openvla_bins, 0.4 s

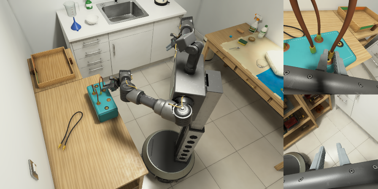R 260 -468 2054, -67 46 58, 0 -78 62, 30. L -304 -61 1641, -86 23 45, 12 -78 62, 15. Base. Camera 1428, 4 -62 -78

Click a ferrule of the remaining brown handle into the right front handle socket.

128 128 128 128 128 128 71 128 132 132 128 128 128 0 128 128 128
